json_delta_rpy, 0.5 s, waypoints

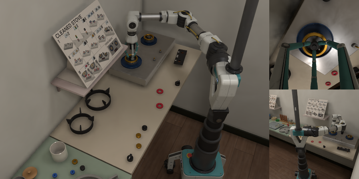R 549 -487 116, 3 -1 -100, -95 30 -4, 29, tips 0 -20 199, 19 11 199, -18 11 199. Base. Camera 458 1172 1434, 3 -71 -70, -100 -4 0

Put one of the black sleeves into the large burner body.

{"arm": {"position": {"x": 0.1, "y": 0.7, "z": -1.6}, "grip": 0.20, "thumb": {"thumb_x": 0.0, "thumb_y": -3.4, "thumb_z": 0.2}, "index": {"index_x": 3.2, "index_y": 1.6, "index_z": 0.1}, "middle": {"middle_x": -2.3, "middle_y": 1.3, "middle_z": 0.1}}}
